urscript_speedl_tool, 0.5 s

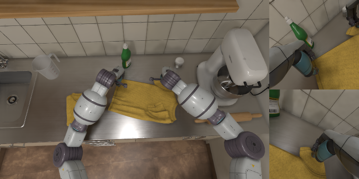R 197 916 477, 0 100 -1, 26 1 97, 0, tips 22 52 151, 29 70 154, 6 65 152. L -97 895 463, 0 100 -1, -22 -1 -98, 37, tips 21 -29 153, 30 -87 154, 6 -87 155. Camera 941, 0 91 41, 100 0 0

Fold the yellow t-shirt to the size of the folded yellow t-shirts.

speedl(in_tool([0.000, 0.000, 0.000, 0.00, 0.00, 0.00]), a=5) # right
rq_move(255) # right
set_thumb([0.000, 0.000, 0.000]) # right
set_index([0.000, 0.000, 0.000]) # right
set_middle([0.000, 0.000, 0.000]) # right
speedl(in_tool([-0.003, -0.007, 0.012, 0.00, 0.00, 0.00]), a=5) # left
rq_move(175) # left
set_thumb([0.000, 0.000, 0.000]) # left
set_index([0.000, 0.000, 0.000]) # left
set_middle([0.000, 0.000, 0.000]) # left
